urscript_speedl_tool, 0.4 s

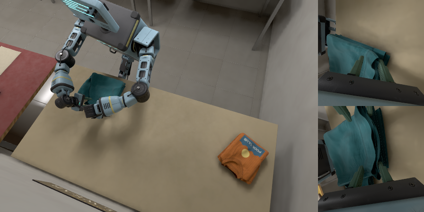R -522 1174 632, 39 83 41, -28 53 -80, 42. L -391 1173 584, 16 85 50, -29 53 -80, 42. Base. Camera 1239, -3 89 45, 100 3 0

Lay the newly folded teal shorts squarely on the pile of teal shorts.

speedl(in_tool([0.002, -0.002, -0.006, -0.06, 0.00, -0.01]), a=5) # right
rq_move(135) # right
speedl(in_tool([0.001, 0.000, -0.005, -0.06, -0.01, 0.00]), a=5) # left
rq_move(134) # left
set_base([0.000, 0.000, 0.000])
